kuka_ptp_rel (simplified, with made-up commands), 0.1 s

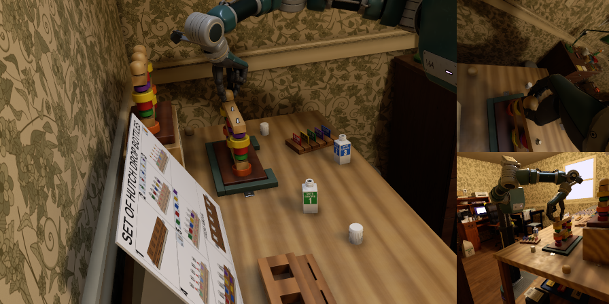R joints 105 23 -112 66 101 -116 168, 586 -187 178, 4 0 -100, -65 -76 -3, 24, tips 15 27 124, 24 67 125, 6 66 124, -10 43 56, -22 42 51. Torso joints 698. Base. Camera 712 919 572, -9 -89 -45, -98 15 -10

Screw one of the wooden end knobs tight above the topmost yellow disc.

PTP_REL {A1 0.35, A2 -0.14, A3 -0.73, A4 0.00, A5 0.53, A6 0.39, A7 -0.10}
GRIP(10.0)
SET_thumb({thumb_x -1.0, thumb_y -6.0, thumb_z 2.0})
SET_index({index_x 1.0, index_y 3.0, index_z 1.0})
SET_middle({middle_x 0.0, middle_y 2.0, middle_z 0.0})
